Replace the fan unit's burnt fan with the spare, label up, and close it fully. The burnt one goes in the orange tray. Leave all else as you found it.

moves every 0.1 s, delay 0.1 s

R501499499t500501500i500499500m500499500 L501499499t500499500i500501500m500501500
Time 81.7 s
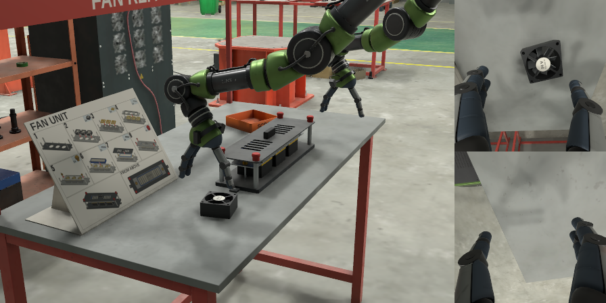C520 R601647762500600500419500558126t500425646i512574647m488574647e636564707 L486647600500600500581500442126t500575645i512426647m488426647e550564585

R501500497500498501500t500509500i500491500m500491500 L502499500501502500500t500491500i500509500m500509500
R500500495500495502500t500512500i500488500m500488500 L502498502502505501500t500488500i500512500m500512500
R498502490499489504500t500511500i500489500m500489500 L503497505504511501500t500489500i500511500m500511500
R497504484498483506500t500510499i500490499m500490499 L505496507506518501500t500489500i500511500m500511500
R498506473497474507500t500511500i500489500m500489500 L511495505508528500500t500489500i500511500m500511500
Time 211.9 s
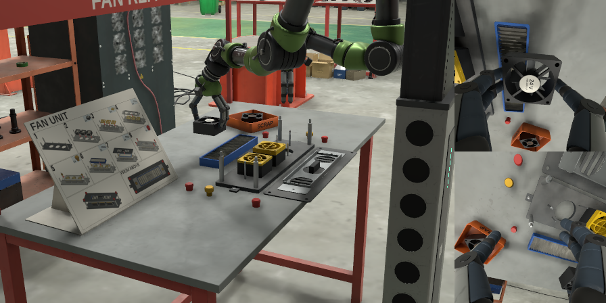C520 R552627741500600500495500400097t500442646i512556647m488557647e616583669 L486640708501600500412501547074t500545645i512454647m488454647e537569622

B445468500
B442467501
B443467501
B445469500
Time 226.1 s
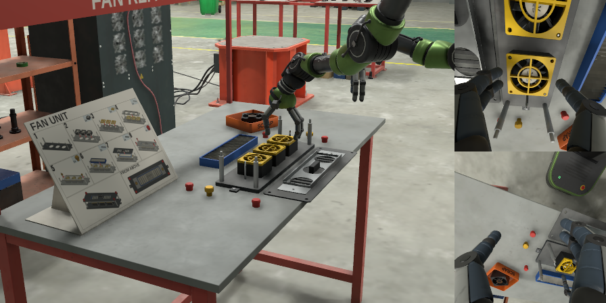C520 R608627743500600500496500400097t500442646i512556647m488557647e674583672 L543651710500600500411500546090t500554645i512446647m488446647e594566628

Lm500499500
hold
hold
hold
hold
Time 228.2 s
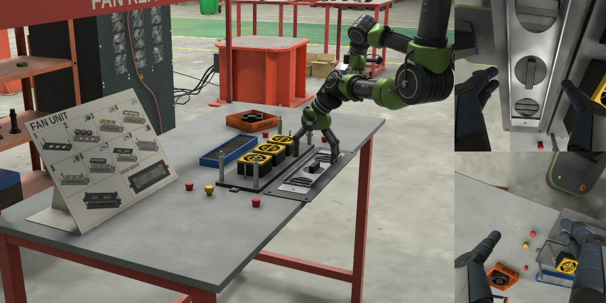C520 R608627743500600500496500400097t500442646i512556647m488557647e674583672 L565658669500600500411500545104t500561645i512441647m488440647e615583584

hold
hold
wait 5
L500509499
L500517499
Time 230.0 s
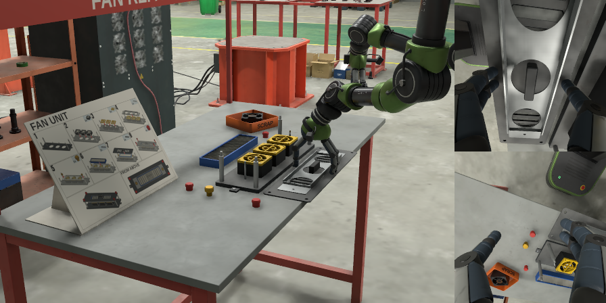C520 R608627743500600500496500400097t500442646i512556647m488557647e674583672 L565666669500600500411500545103t500561645i512441647m488440647e614583586

Lt500488500i500511500m500511500
Lt500497500i500502500m500501500
Lt500489500i500507500m500507500
Lt500478499i500515500m500514500
Lt500470497i500522499m500521499
Lm500520499
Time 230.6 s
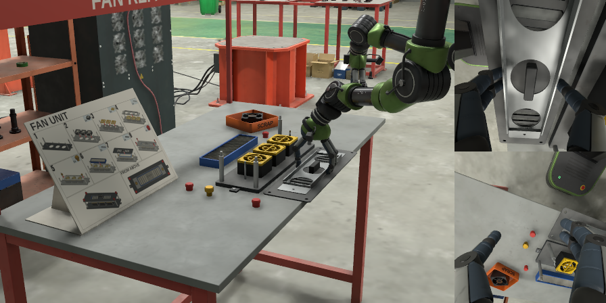C520 R608627743500600500496500400097t500442646i512556647m488557647e674583672 L564666670500600500411500545081t500549645i512451647m488451647e614583586

Lt500470495i500524498m500523498
Lt500472496i500523498m500522498
Lt500473496i500522498
Lt500474496i500521498m500521498
Lt500475497m500520499
Lt500476498i500520499m500519499
L501498499t500478498i500518499m500517499
L500491499
L500483499i500517499
L500473500501501500500
L501467500
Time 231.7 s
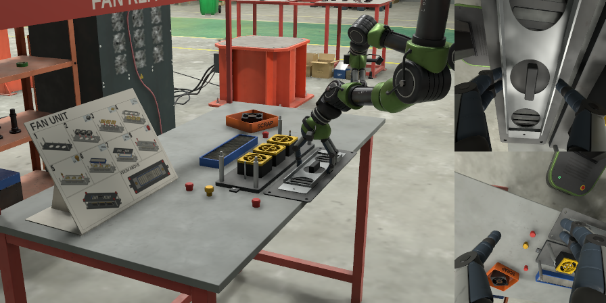C520 R608627743500600500496500400097t500442646i512556647m488557647e674583672 L564664669500600500411500545080t500549645i512451647m488451647e614583586

L501458500i500518499
L498453501500500500500
L486453507
L471460514
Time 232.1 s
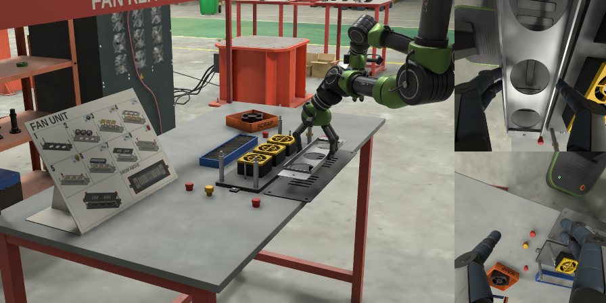C520 R608627743500600500496500400097t500442646i512556647m488557647e674583672 L564652670500600501411499546080t500549645i512451647m488451647e615583583

L454472524
L444484530
L439493532
L441497531
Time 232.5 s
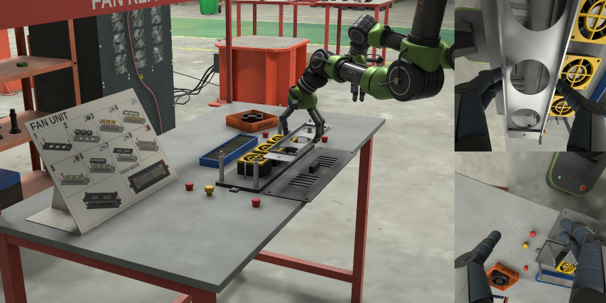C520 R608627743500600500496500400097t500442646i512556647m488557647e674583672 L552643676500600500411500546080t500549645i512451647m488451647e609582592

L450501526
L462505519
L477509511
L490509505
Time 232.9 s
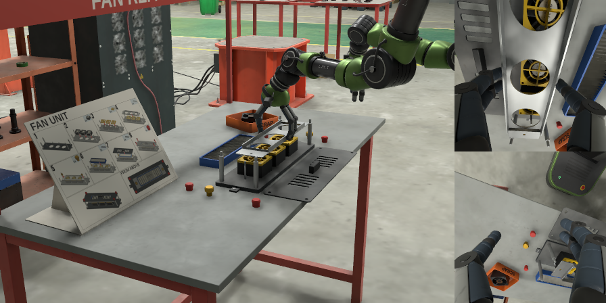C520 R608627743500600500496500400097t500442646i512556647m488557647e675583672 L534644685501600500411501546080t500549645i512451647m488451647e598577606

L497507501
L500503499
hold
hold
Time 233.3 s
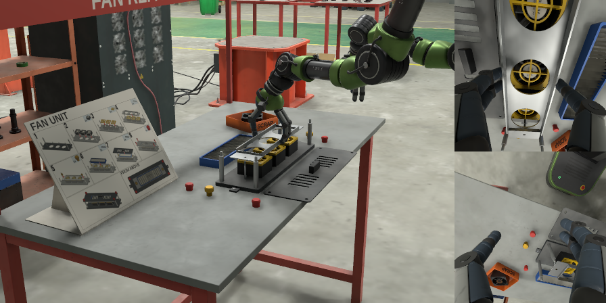C520 R608627743500600500496500400097t500442646i512556647m488557647e675583672 L531647687500600500411500546080t500549645i512451647m488451647e596576609

L501498499
hold
hold
hold
hold
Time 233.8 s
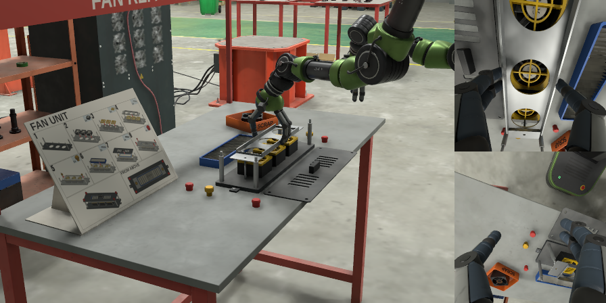C520 R608627743500600500496500400097t500442646i512556647m488557647e675583672 L531648687500600500411500546080t500549645i512451647m488451647e596576609

hold
L501496498
hold
hold
L501497499
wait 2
L501500499
L501504499
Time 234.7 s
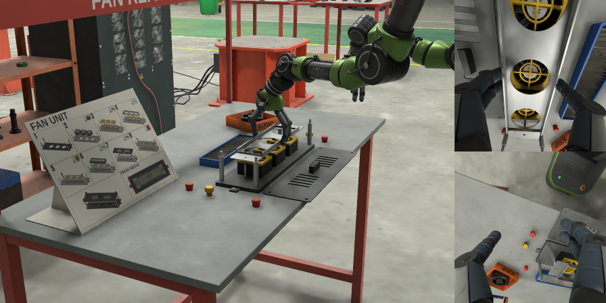C520 R608627743500600500496500400097t500442646i512556647m488557647e675583672 L531647687500600500411500546080t500549645i512451647m488451647e596576609

L501507499
L501507499
L500507499
L501506499
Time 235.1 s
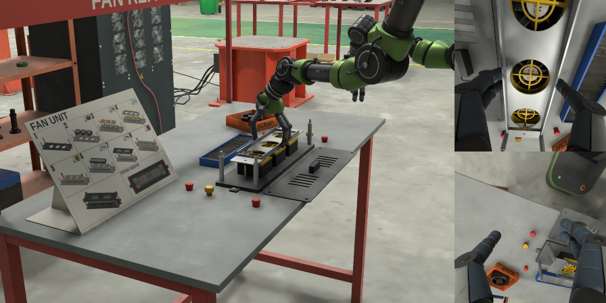C520 R608627743500600500496500400097t500442646i512556647m488557647e675583672 L531650687500600500411500546080t500549645i512451647m488451647e596576609

L501504499
hold
hold
hold
L500499499t500489500i500509500m500509500
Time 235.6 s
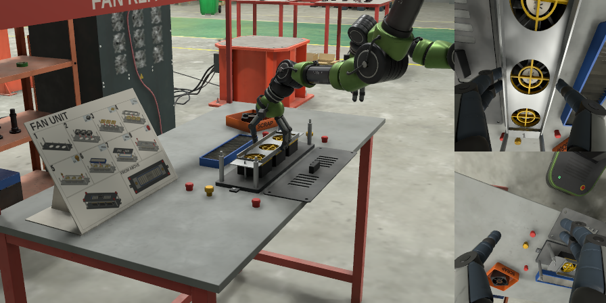C520 R608627743500600500496500400097t500442646i512556647m488557647e675583672 L531653687500600500411500546080t500549645i512451647m488451647e595576610

Lt500499500i500500501m500500501
L500498499t500502500i500499500m500499500
L501497499t500503500i500498500m500498500
L501490499t500504500i500497500m500497500
L501483499t500509500i500493500m500492500
L501478499t500510500i500491500m500491500
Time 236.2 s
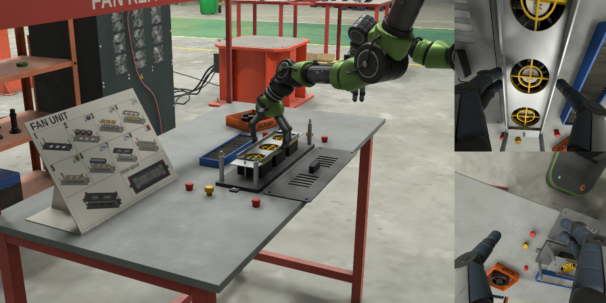C520 R608627743500600500496500400097t500442646i512556647m488557647e674583672 L531652687500600500411500546086t500552645i512448647m488448647e595576610

L501480498i500494499m500494499
L501486498
Lt500501500
Li500499500
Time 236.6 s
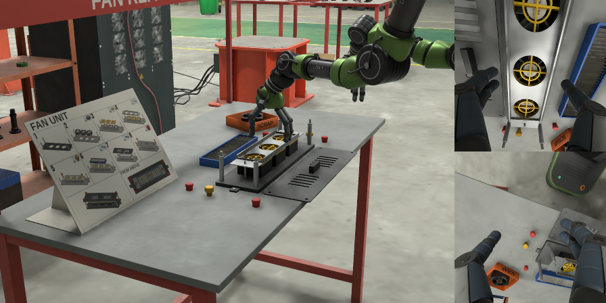C520 R608627743500600500496500400097t500442646i512556647m488557647e674583672 L531645687500600500411500546103t500561645i512441647m488441647e596576608

hold
hold
R496502500t500508500i500493500m500493500 L500488498t500491500i500510500m500509500
R492506501t500512500i500489500m500490500 L497478494500498500500t500488500i500512500m500513500
R486511503500501500500t500512500i500489500m500490500 L485473479500494500500t500488500i500512500m500513500
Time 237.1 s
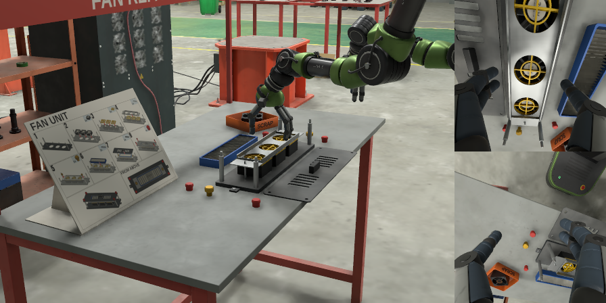C520 R608627743500600500496500400091t500445646i512553647m488554647e674583672 L531643686500600500411500546096t500557645i512444647m488444646e596576608

R481515504t500512500i500489500m500489500 L472477461500489500500t500488500i500512500m500513500
R474519506500502500500t500512500i500489500m500489500 L460485446500485500500t500488500i500512500m500513500
R469524507500502500500t500512500i500488500m500489500 L453492437500482500500t500488500i500512500m500512500
R465527509501503500500t500510500i500488500m500488500 L450497433500481500500t500488500i500512500m500512500
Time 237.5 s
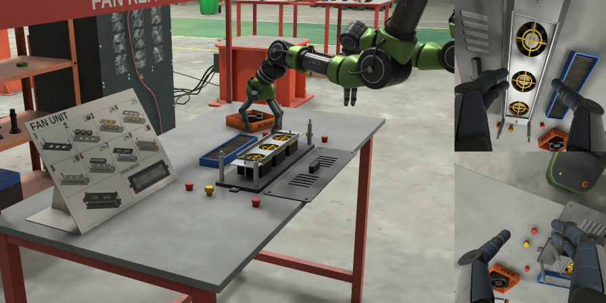C520 R601633745500600499494499400063t500460646i512540647m488541647e670583676 L522636674500600500406500534066t500542645i512459646m488460646e596578604

R463529509t500505500i500495500m500495500 L449499432500481500500t500497500i500502500m500502500
R462529510501503501500t500504500i500495500m500494500 L450500432499481500500t500488498i500509499m500509499
R463528509t500504499i500497499m500497499 L450500432499481500500t500499500i500501500m500501500
R465527509500502501500t500508498i500493498m500494498 L450500433499481500500t500489498i500509499m500508499
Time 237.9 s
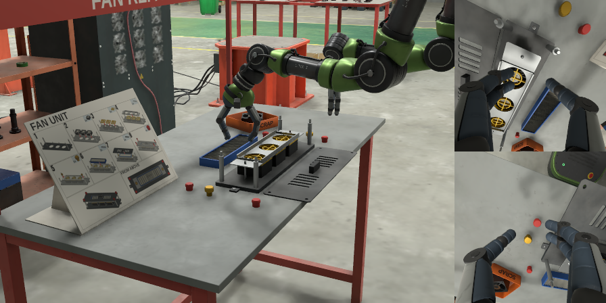C520 R588643748500600500491500400047t500468646i512532647m488533647e660583682 L505636652500600501401500513047t500532645i512467646m488469646e593578598

R467525508500502500500t500501500i500499500m500498500 L452503435500481501500t500501501i500502501m500500501
R471522508500502500500t500498500 L458516443500483501500t500493499i500505499m500505499
R475519507t500496501 L467532453499487501500t500503501i500499501m500498501
R480515505500501501500 L479543471499492501500i500499500
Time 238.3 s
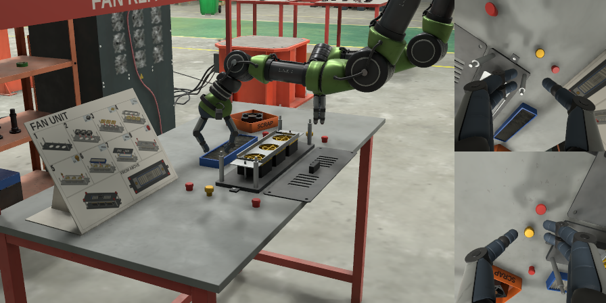C520 R577651751501600500489500401042t500470645i512529647m488530647e649581689 L489639631500600501400500492038t500527645i512472646m488472646e586577595

R485511504500501501500 L491547485t500504501
R489508503 L498538495m500499500
R493506502501501500500 L502527499
R495504501 L501514500
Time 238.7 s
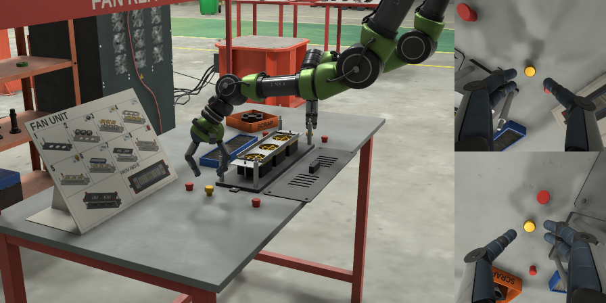C520 R572655753500600500488500401044t500469645i512530647m488530647e643579692 L485653625500600500401500487043t500531646i512470646m488470647e580575595

L501507500
R499501500 L501503500
hold
hold
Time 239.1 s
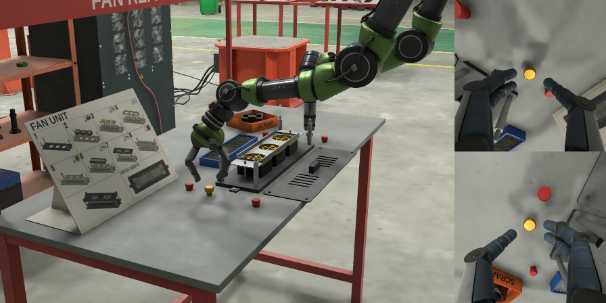C520 R571656753500600500487500401044t500469645i512530647m488530647e641578693 L485656626500600500401500487043t500531646i512470646m488470647e579574595

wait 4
L501499500
hold
hold
R502509500 L501509500
R502518500499500501500 L501518500501499499500
R502523500 L501523500
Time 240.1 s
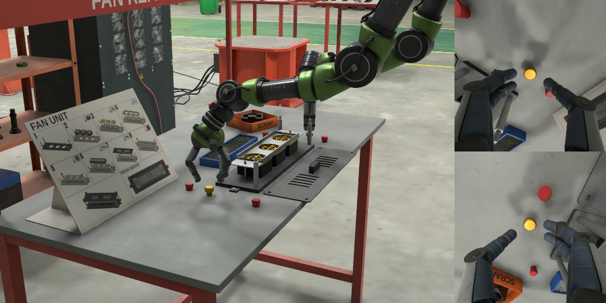C520 R571657753500600500487501401044t500469645i512530647m488530647e641578693 L486657626500600500401500487043t500531646i512470646m488470647e579574596

R501520500 L501520500
R502513499 L501513500500500500500
hold
R502501499
